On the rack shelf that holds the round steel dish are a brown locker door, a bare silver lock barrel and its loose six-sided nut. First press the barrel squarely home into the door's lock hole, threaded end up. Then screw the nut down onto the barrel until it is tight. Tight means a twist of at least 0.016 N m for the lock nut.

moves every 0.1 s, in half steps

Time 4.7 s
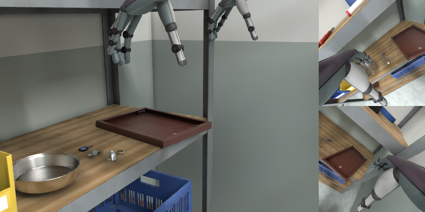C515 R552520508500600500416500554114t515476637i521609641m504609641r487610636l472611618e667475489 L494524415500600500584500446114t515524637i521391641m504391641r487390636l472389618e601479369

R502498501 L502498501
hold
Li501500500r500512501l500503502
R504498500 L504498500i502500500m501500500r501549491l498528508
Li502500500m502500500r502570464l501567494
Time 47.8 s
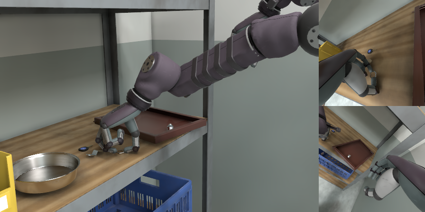C515 R561539504500600500416500554029t515520639i521564640m504564640r488566636l473568621e677495492 L470591457500600500600500497007t516475621i517442622m507465571r491466562l477466556e573511405

L502498501t500498499m500499498r500499498l500499498
L502490501
L502482501
L503476499
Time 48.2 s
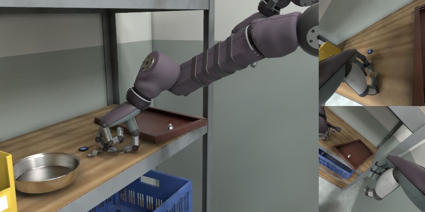C515 R561539504500600500416500554029t515520639i521564640m504564640r488566636l473568621e677495492 L470590457500600500600500497007t516475621i517442623m507464568r491465560l477465553e573511405

L503472499
L503472499
L504466502500508500500
L505460504500518500500
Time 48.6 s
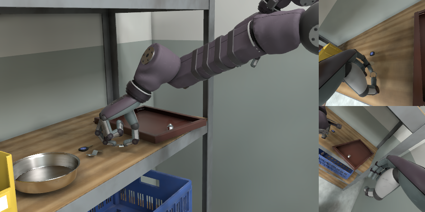C515 R561539504500600500416500554029t515520639i521564640m504564640r488566636l473568621e677495492 L470586457500600500600500496007t516475621i517442623m507464568r491465560l477465553e573511404

L512456512500530500500
L521458524500538500500
L529468534500542500500
L534480542500544500500
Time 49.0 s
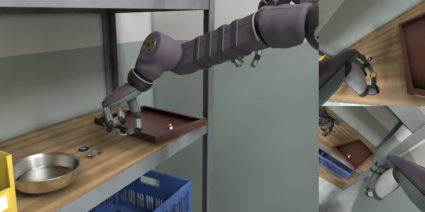C515 R561539504500600500416500554029t515520639i521564640m504564640r488566636l473568621e677495492 L473579461500600500597500475007t516475621i517442623m507464568r491465560l477465553e574509400

L536490545500544500500
L537494546502544501500
L538498544500544500500
L537498546500544500500
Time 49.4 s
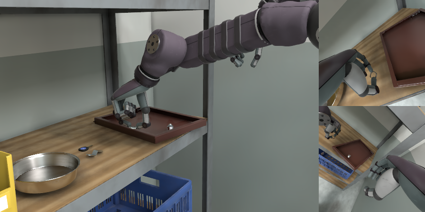C515 R561539504500600500416500554029t515520639i521564640m504564640r488566636l473568621e677495492 L479578469500600500586500449007t516475621i517442623m507464568r491465560l477465553e574509398

L537500546500544500500
L537500546503542499500
L537502546503542499500
L537500546500542500500
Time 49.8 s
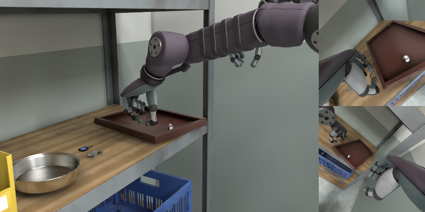C515 R561539504500600500416500554029t515520639i521564640m504564640r488566636l473568621e677495492 L486578477500600500570500428007t516475621i517442623m507464568r491465560l477465553e572510397

L537500546500544500500
L539500547500544500500
L538502544501544498500
L538502544501544498500
